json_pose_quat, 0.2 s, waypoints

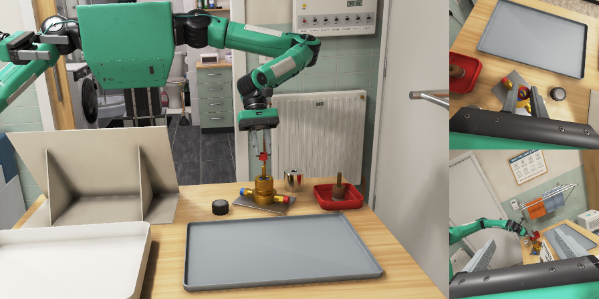R 559 -124 472, 13 99 -7, 96 -14 -23, 110. L 584 403 161, 57 4 -82, 8 -100 0, 22. Base. Camera 1676 221 551, -94 6 -32, 8 100 -4
{"right": {"position": [0.559, -0.124, 0.472], "rotation": [0.506, -0.601, -0.417, -0.457], "gripper": 0.110}, "left": {"position": [0.584, 0.403, 0.161], "rotation": [0.011, -0.953, -0.038, -0.301], "gripper": 0.022}, "base": [0.000, 0.000, 0.000]}

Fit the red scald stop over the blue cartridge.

{"right": {"position": [0.558, -0.124, 0.473], "rotation": [0.505, -0.601, -0.417, -0.458]}, "left": {"position": [0.557, 0.404, 0.159], "rotation": [0.012, -0.953, -0.043, -0.299], "gripper": 0.000}}
